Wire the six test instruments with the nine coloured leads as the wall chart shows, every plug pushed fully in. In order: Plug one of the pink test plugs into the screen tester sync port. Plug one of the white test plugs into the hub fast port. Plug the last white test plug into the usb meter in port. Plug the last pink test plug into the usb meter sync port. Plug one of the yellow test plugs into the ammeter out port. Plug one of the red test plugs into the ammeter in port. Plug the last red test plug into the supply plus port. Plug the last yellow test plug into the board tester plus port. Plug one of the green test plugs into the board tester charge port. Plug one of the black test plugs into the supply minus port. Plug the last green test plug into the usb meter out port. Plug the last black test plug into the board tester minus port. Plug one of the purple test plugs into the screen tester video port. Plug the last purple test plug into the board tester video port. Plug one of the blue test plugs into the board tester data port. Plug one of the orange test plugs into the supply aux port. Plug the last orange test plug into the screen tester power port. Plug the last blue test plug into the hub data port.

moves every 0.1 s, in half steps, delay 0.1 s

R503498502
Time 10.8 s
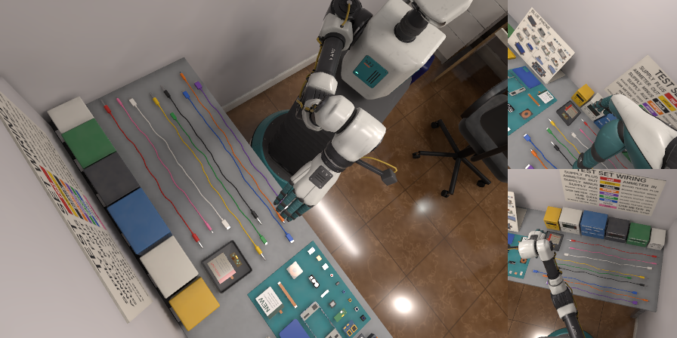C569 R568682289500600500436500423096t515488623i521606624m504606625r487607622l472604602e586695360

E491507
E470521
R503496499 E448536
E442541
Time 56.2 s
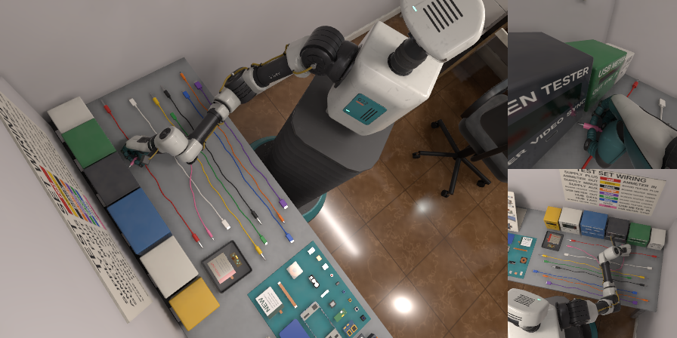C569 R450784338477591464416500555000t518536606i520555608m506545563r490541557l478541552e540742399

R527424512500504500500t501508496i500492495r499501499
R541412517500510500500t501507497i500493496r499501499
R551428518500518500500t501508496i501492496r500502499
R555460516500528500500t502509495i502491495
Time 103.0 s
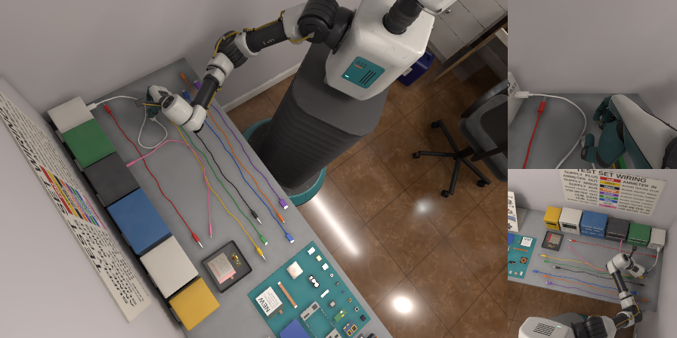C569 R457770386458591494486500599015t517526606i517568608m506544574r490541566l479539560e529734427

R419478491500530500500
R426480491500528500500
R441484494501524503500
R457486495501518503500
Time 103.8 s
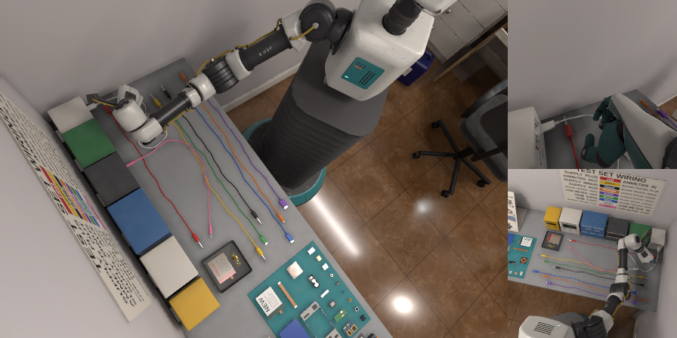C569 R435766384458591506515500599015t517526606i517568608m506544574r490541566l479539560e521725397

hold
hold
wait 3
B502502498
B508509492
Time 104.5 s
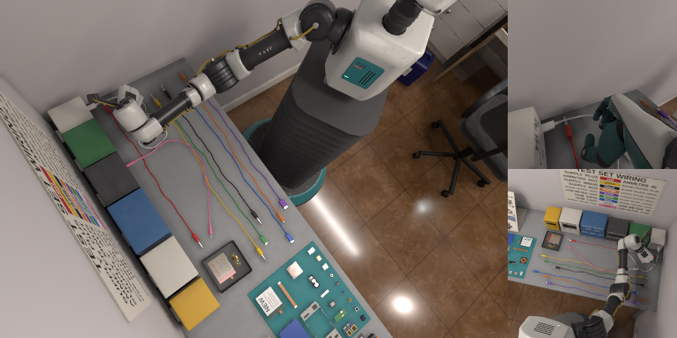C569 R435766384458590506515500599015t517526606i517568608m506544574r490541566l479539560e521725397

R506494499 B517518485
B526527477
B533535470
B539540466
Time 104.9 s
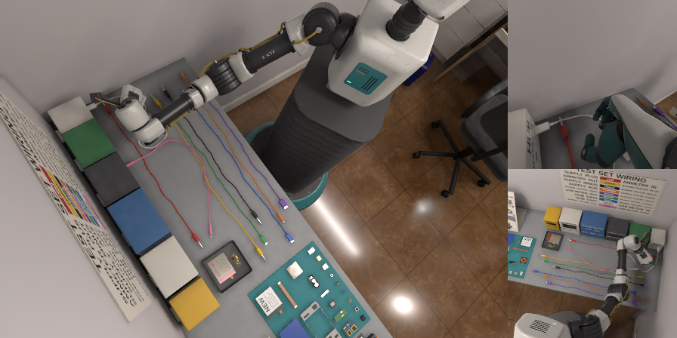C569 R439766384458591508519500598015t517526606i517568608m506544574r490541566l479539560e525726393

B543544463
B544545461
B543544461
B539540465
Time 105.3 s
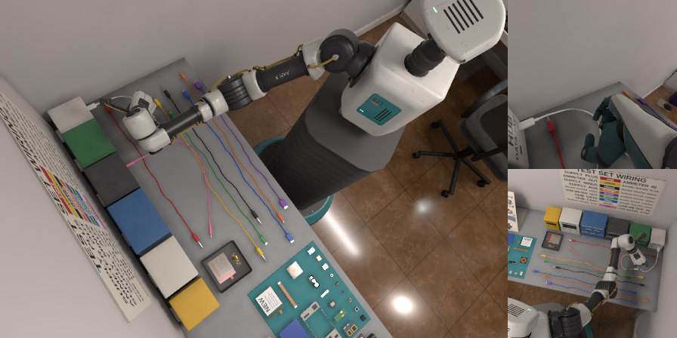C569 R448766380459590513530500595015t517526606i517568608m506544574r490541566l479539560e534725381

B535536468
B528529475
B521522482
B512512489
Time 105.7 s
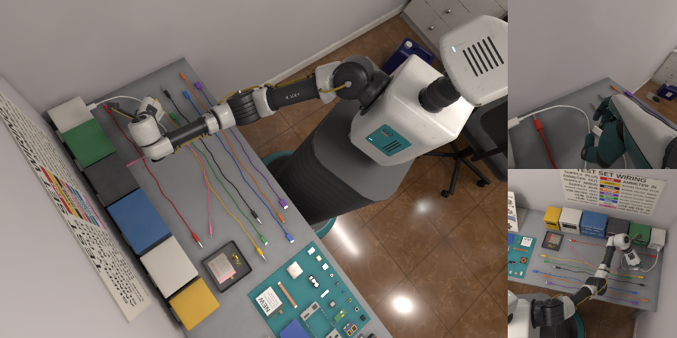C569 R454766377461590517539500592015t517526606i517568608m506544574r490541566l479539560e540725369

R503496503
hold
hold
hold
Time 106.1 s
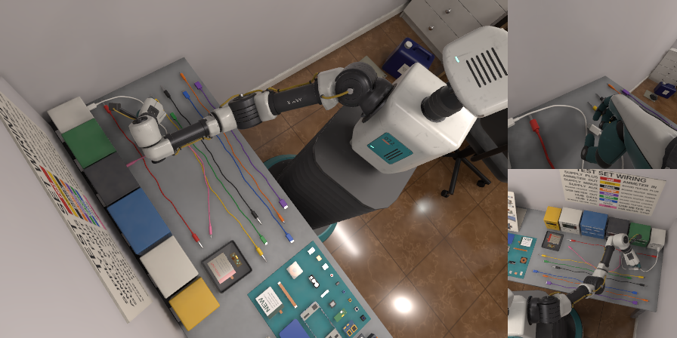C569 R455766377461591517540500591015t517526606i517568608m506544574r490541566l479539560e541725367

hold
hold
hold
hold
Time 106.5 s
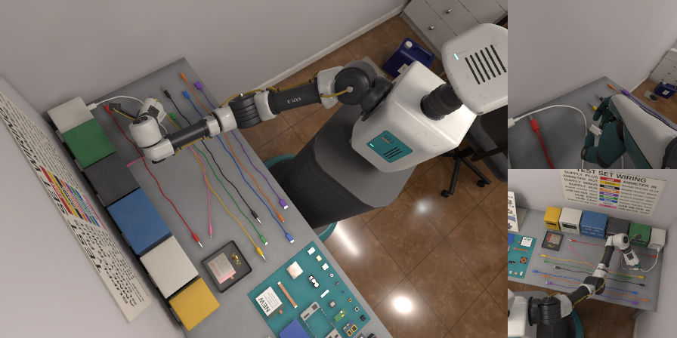C569 R456766376461590517540500591015t517526606i517568608m506544574r490541566l479539560e541725367

hold
hold
hold
R527520507
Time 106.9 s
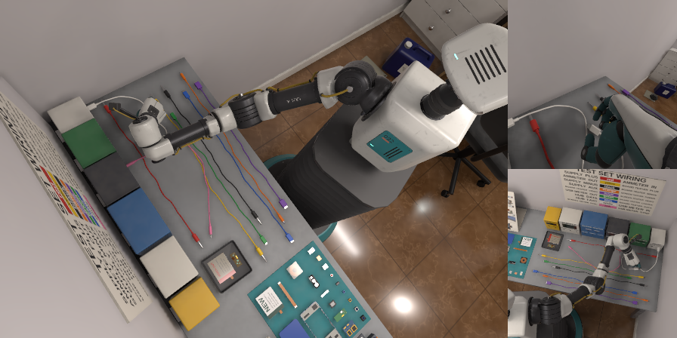C569 R455766377461590517540500591015t517526606i517568608m506544574r490541566l479539560e541725367

R548544514500498500500
R555552519
R545540517
R528522510
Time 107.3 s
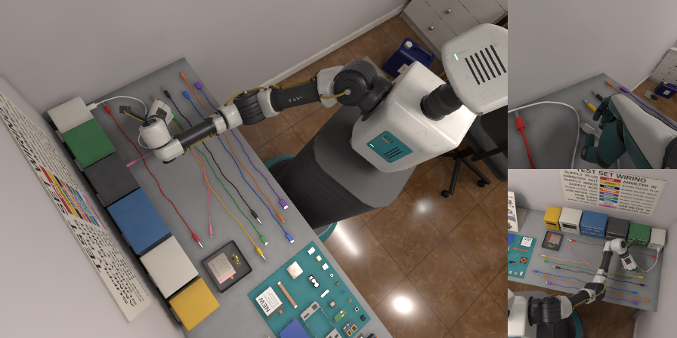C569 R462773379461590517540500592015t517526606i517568608m506544574r490541566l479539560e547731374

hold
hold
hold
hold
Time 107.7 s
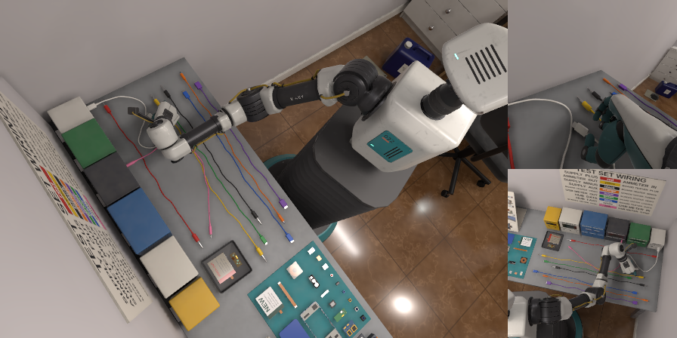C569 R466776380461590517540500592015t517526606i517568608m506544574r490541566l479539560e549732377

R502496501
hold
R494504504500502500500t500501500i500499500
R482516509500504500500
R480526510500504500500
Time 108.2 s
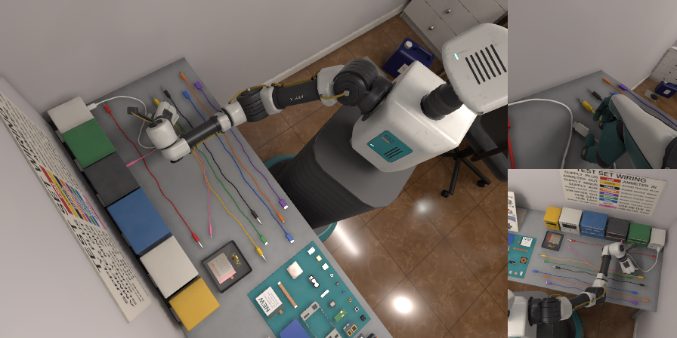C569 R465777380461591517540500592015t517526606i517568608m506544574r490541566l479539560e549732377

R488528504
R499524502
R504520499
R504512499
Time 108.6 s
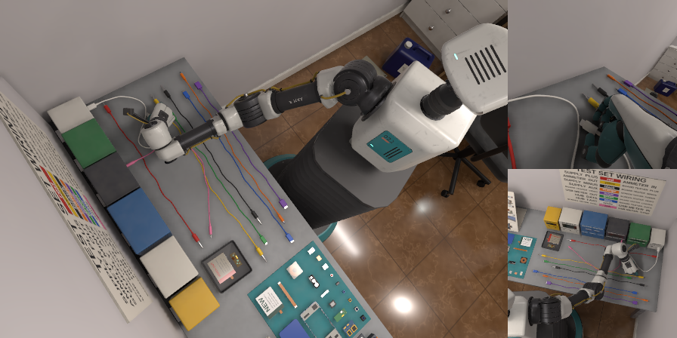C569 R462783381462591518542500591014t517526606i517567608m506544574r490541566l479539560e547731371

R503504499
hold
hold
Rt500504500i500495500
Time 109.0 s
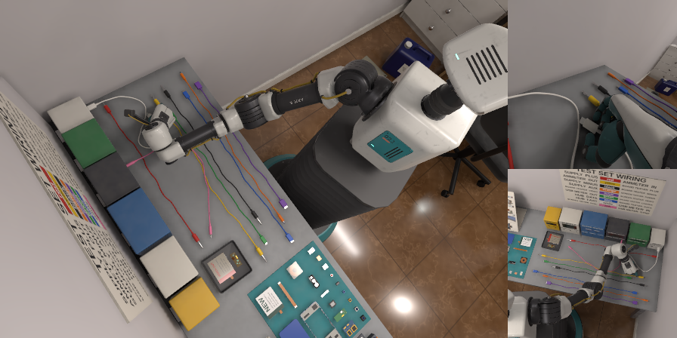C569 R462784381461590518542500591014t517527606i517567608m506544574r490541566l479539560e547731370

R504502501
hold
Rt500503500i501495500
hold
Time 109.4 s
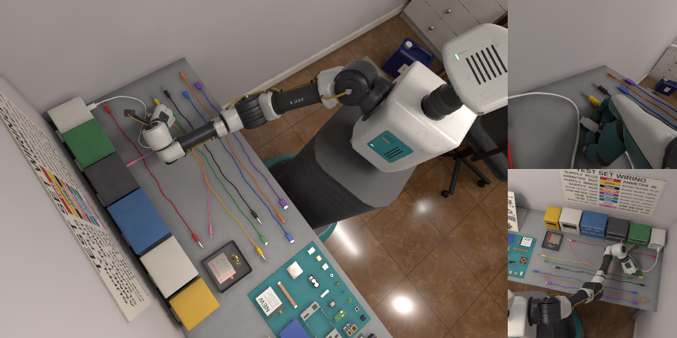C569 R462784381461590518542500591008t518530606i518564607m506544574r490541566l479539560e547731370

Rt499498500i500495500
Rt499496500i500496500
Ri500496501
Ri500496501
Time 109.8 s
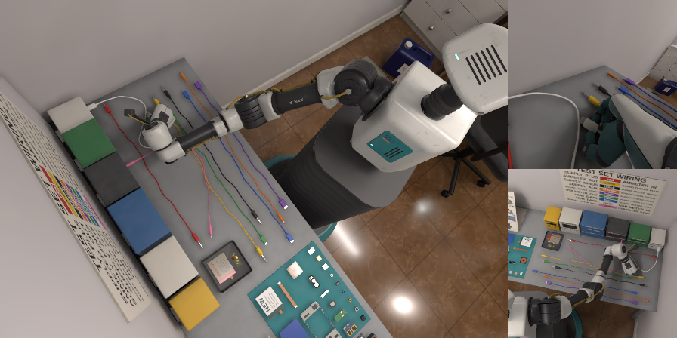C569 R462784382461590518542500591007t518529605i518559607m506544574r490541566l479539560e547731370

Ri501496501
Rt500499501i501495500
Ri501495500
Rt500503500i500497498
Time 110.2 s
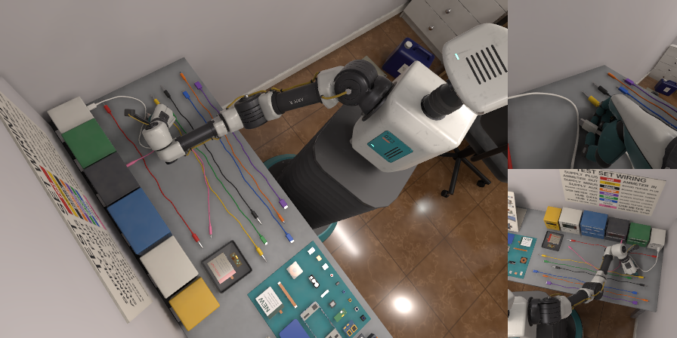C569 R462784382461590518542500591005t518528605i519554608m506544574r490541566l479539560e547731370

Rt501511497i502492494m500500497r500500498l500500498
Rt502517493i503487490r500500497
Rt501516493i502486491m501500497l501500497
Rt502517491i502484489m501500497r500500497
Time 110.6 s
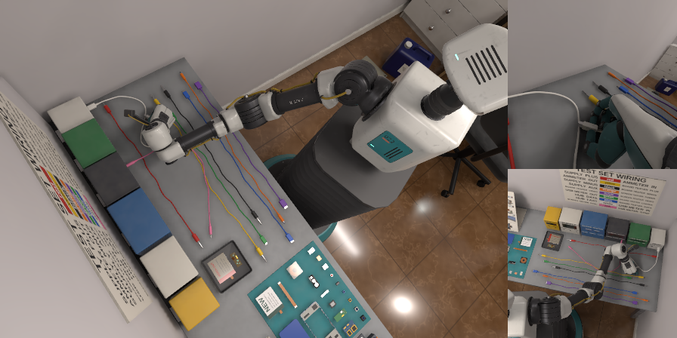C569 R462784381461590517542500591000t518533606i520553607m506544571r490541564l479539558e547731370

Ri503483488m500500497r500500497l501501497
Rm500500497
Rm500500497r500500497l500500498
Rm500500497l500500498
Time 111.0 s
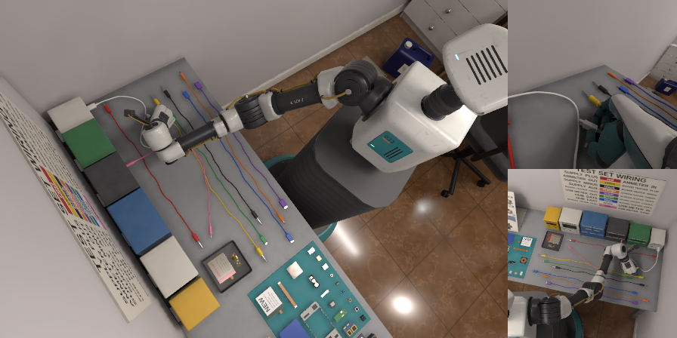C569 R462784381461590518542500591000t518534606i519553608m506544568r491540560l479540555e547731370

R506502502m500500497r499501497l500500498
R511498499
R520494496501498498500m500501498l500501499
R530494491500496500500
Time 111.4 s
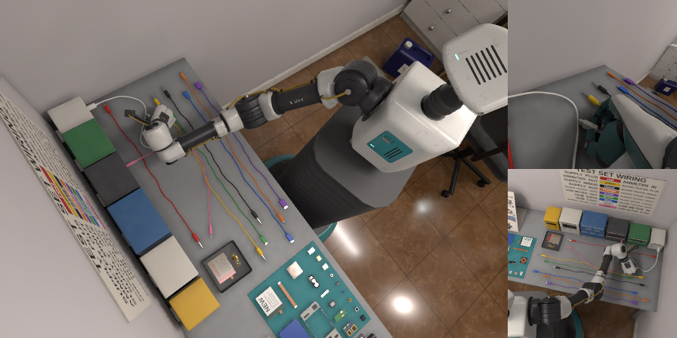C569 R463784381461591518542500591000t518534607i519553608m507544564r490541558l479540553e547731370

R533494490500494500500m500501498r500501499l500501499
R523494493t501512492i503486490l500501499
Rt500507495i502490494r500501498
R503496499t500506496i502491495r500501499l500501499
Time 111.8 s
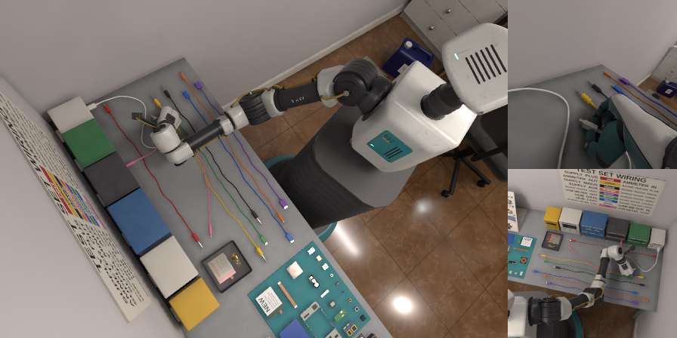C569 R467784379461591516539500592000t518534607i519553608m507545562r490542557l478541551e551734376

Rr500501499
hold
hold
Rt500505497i501493496
Rt500502499i500497499
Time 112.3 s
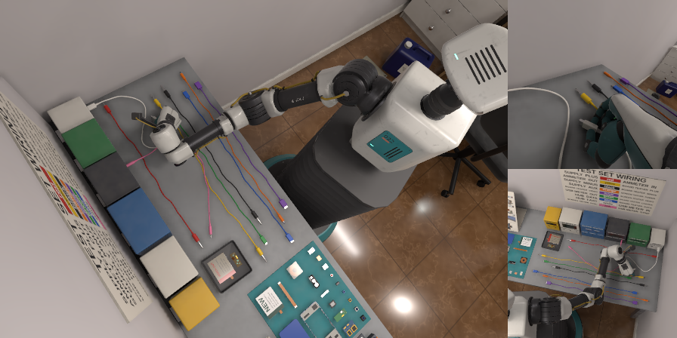C569 R467784379461591516539500592000t518534607i519553608m507545562r490543555l478542551e551734376

Rt500499500i500501500
Rt500496500i500503500
Rt500495500i499505499
Rt499487499i498517499m500499505r500498504l501498504
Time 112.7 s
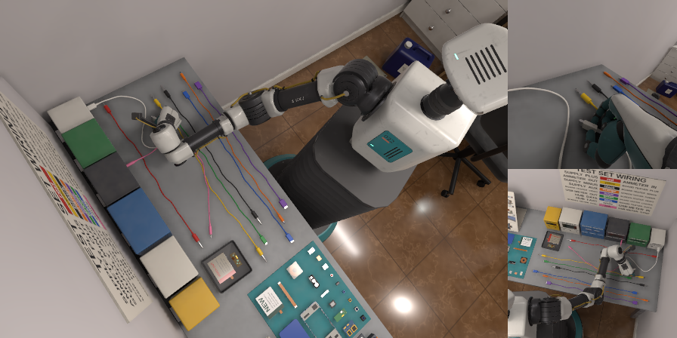C569 R467784379461591516539500592003t518532607i519555609m507545562r490543555l478542551e551734376

Rt499492499i498514499m500498507r500499503l500499503
Rt499497500i499509500m500499508r500498507l501498506
R504494501t500502500m500500506r500499504l500499503
R504480499m500500505l500500503
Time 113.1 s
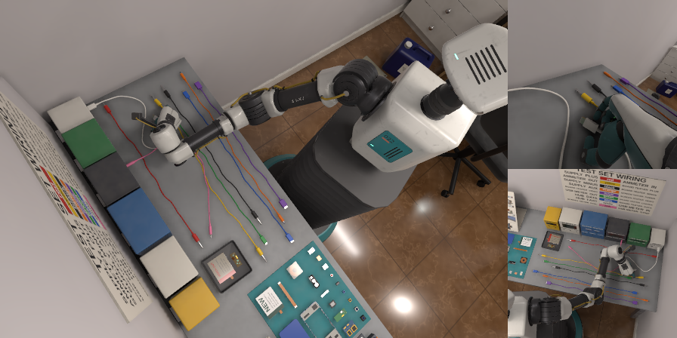C569 R467784379461591516539500592019t517522606i517570607m507543569r490541560l478540554e551734376

R507466498r500500502l500500502
R517464493r500500502
R526470492r500500502
R522480493r500500502l501500501
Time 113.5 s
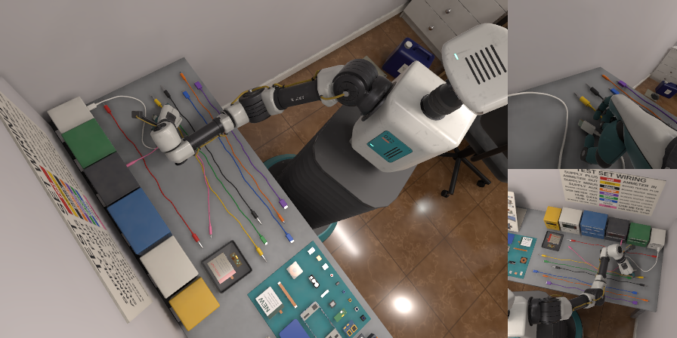C569 R468780379461591516539500592017t517524606i517570608m507543574r490540564l478540558e551734378

R511490498r500500502
hold
Rl500500501
hold
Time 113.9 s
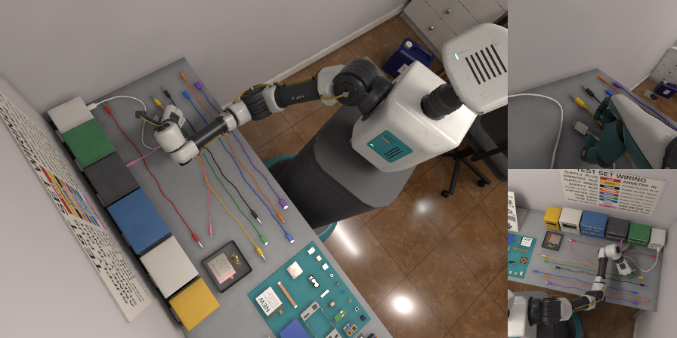C569 R471778378461591516539500592017t517524606i517570608m507543574r490540566l479540559e552735380

hold
R485500499500516500500t500511500i501488500
R470506500500530500500t500504499i501495498r500500499l500500499
R475510498500524500500t500503500i500496500r499500500l500499500
R492510499t500503500i500498499r499500500
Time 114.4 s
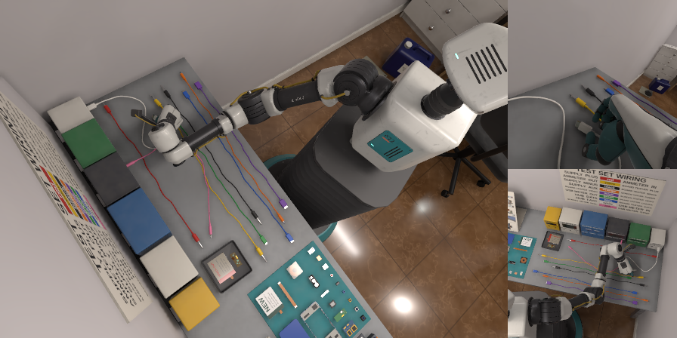C569 R468778378463591520548500588007t517531606i518563608m507543574r490540566l479539560e549733373

R505506504t501504498i502491497m500500498r500500498l500500499
R508500507499500502500t501500500i500496500m499500500r501500500l501500500
R509500510t500502500i500498501m500500501
R508500507r500500501
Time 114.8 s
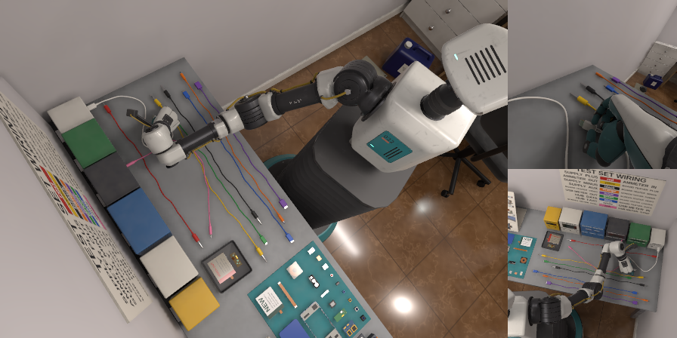C569 R467781379464591522551500586002t518533605i519557606m506543573r490540565l478539559e548732370

R506504506
R506504506t501507497i502492497m500500498r500500498l500501499
R506504506t500501500i500499500m500501500r500500501l500501500
R507502504t500502499i500497499m500500499r500500499l500500499
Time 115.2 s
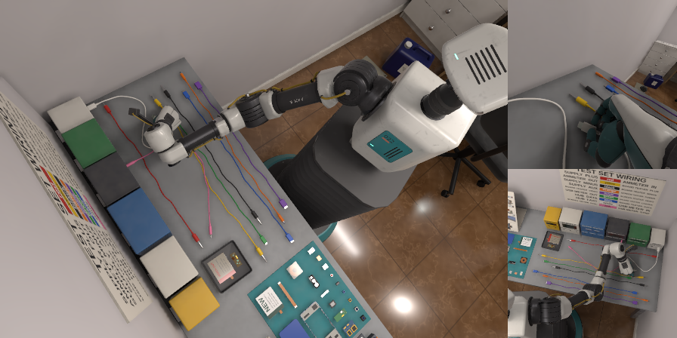C569 R468782380464591522551500586000t518536605i519558607m507543574r490540565l479539559e548732372

R504502501m500500498r500501498l500500498
Rt500502500i501497499m500500497r500500497
Rt500502500i501497499m500500497r500500497l501500497
Ri500498499m500500497r500500497
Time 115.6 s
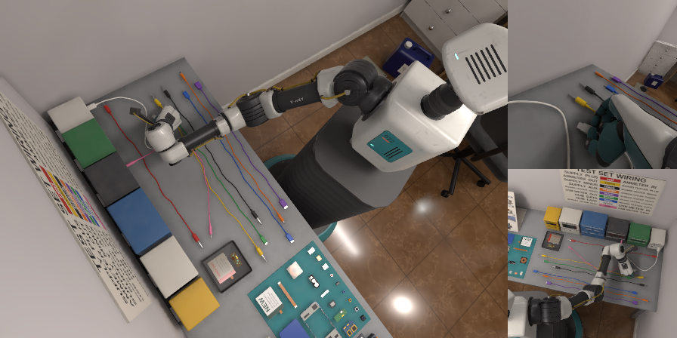C569 R468782381464591521551500586000t518538604i519555607m507543571r490541563l479539557e549733373

Rt500500501i500499500m500500497r500500497l500500498
Rr500501498l500501499
Rt499496502i499504501m499500505r500500505l500500504
Ri499504501
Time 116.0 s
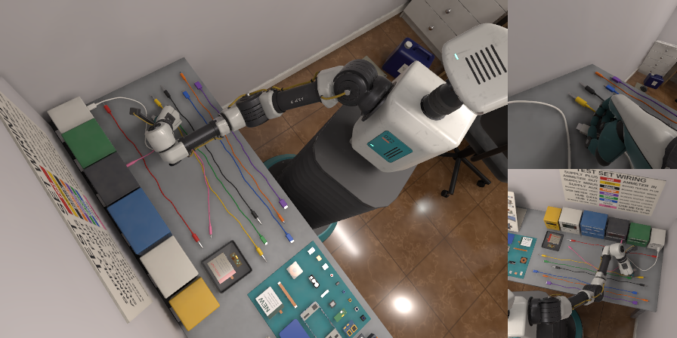C569 R468782381464591521551500586000t518539605i519554607m507544568r490540560l479540555e549733373

R501496496t499495502m500500502
R497494490t499496502m500500502
R496492488t499492503i499504500
R497494490t499492502
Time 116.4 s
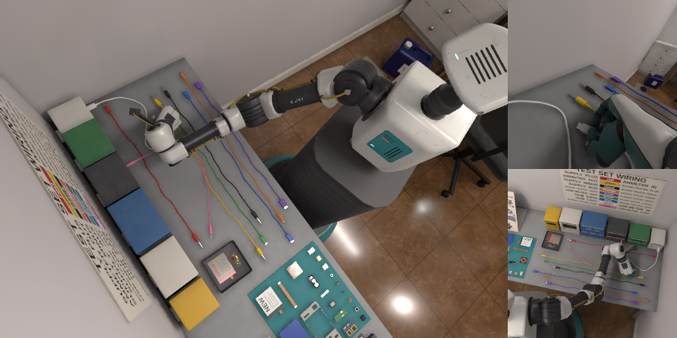C569 R468782380464591521551500586000t518536606i518558608m506543572r490540566l479539559e548732372

R499496496
R499496496t500500499i500501500
Rt501503499
hold
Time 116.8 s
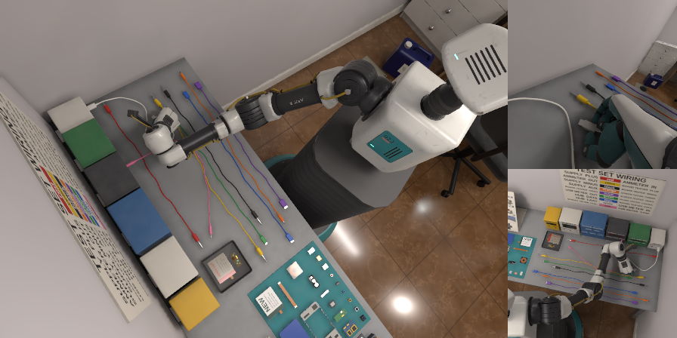C569 R467782378464591521551500586008t517529608i518562608m506543574r490540566l479539559e548732370

hold
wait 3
R503496503
R505498504
R506500506
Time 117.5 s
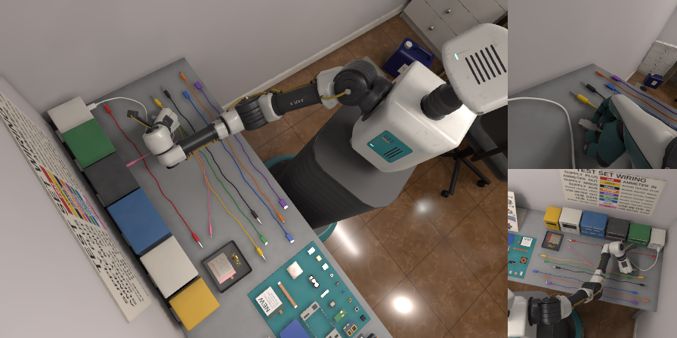C569 R467782378464591521551500586006t518532607i518562608m506543574r490540566l479539559e548732369

R507502504
R505504504
R503508503
R504512501i499502502
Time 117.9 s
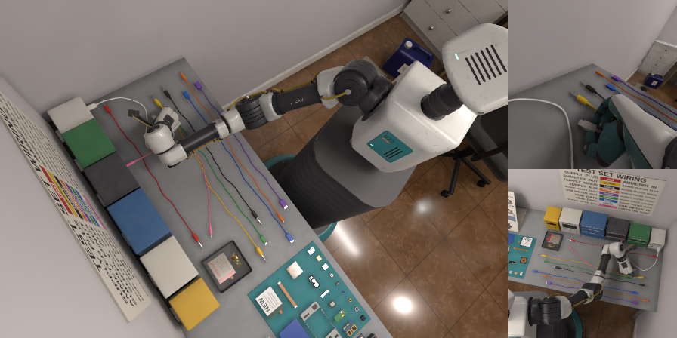C569 R467783379464591522551500586005t518532607i518560606m506543574r490540566l479539559e548732370

R504514499
Rt500504500i500499504
Rt500505500i500499504
Rt500500499i500499504
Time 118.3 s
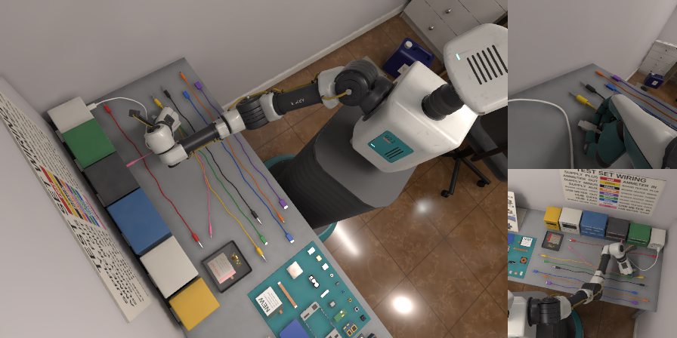C569 R468783380463590522551500586004t518532607i519558604m506543574r490540566l479539559e548732370

Ri499499503
Ri499498503
hold
R501512496
Ri500499504
Ri499504503
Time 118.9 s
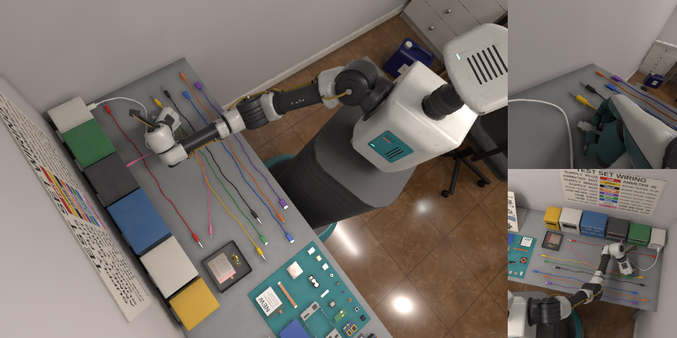C569 R468783380463590522551500586003t518531607i519555604m506543574r490540566l479539559e548732370

Rt500508496i500498501m500500499r500500499l500500499
Rt501512494i501495499m500500497r500500497l500500497
Rt500510495i500496500
Rt501509495i500496501m500500497r500500497
Rt501509495i500497501m500500497r499500497l500501498
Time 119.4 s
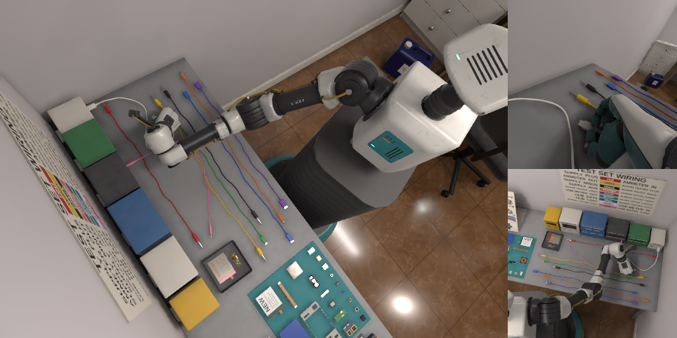C569 R467783379463590522551500586000t518533606i520553603m506543572r491540563l479539557e548732370

Rt501511495i500497502m500500497
Rt501511495i500497502m500500497r500501498l500501498
Rt501512495i500497502m500501498
Rt501513494i500496501m500501498r500501498
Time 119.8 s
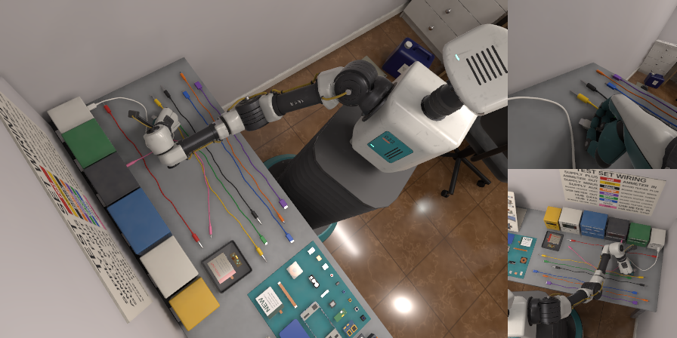C569 R467784379463590522551500586000t518536605i520548601m506543568r490540560l478540555e548732369

R506504502t501514493m500501498l500500499
R504496501i501495500m500501498r500501498l500501498
R502490501506500496500t501513493i500497500m500500499r500500499l500500499
R501488498516500491500t500506497i499503502m500499503r500500502l501500502
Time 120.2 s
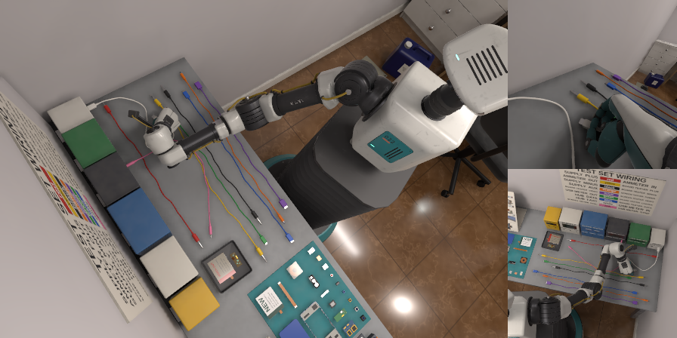C569 R467783379463591521551500586000t518537606i520549603m506545565r490542558l478541553e548732370

R500490494523502487500t500498500i499509503r500499507l501498505
R499492491526500486500t499494501i498510503m500499507l500499503
R501496496518500489500t499491502i498511502m500500506
R507498504505500498500i499506501m500500505r500500502l500500502
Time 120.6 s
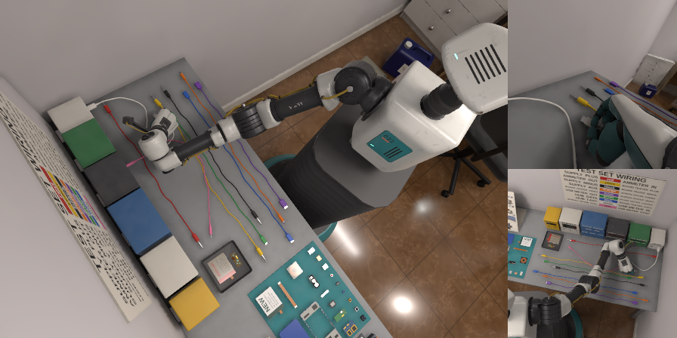C569 R467782379471590534551485585000t518537606i519557607m506543569r490541564l479540557e544728358

R513500513497500503500t500497500
R513500517492500506500
R511500512492500504500t500505499i500496500l501499502
Rt500505500i500496501
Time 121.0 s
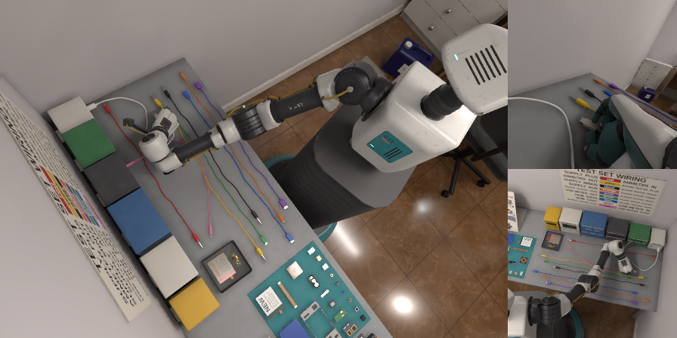C569 R468783380471590534551484585007t517531607i518562607m506543574r490541566l478540558e545729361

R503502499i500496501l500500501
R501504496t500499500i500496501
Rt500497500i500496501
R501504496
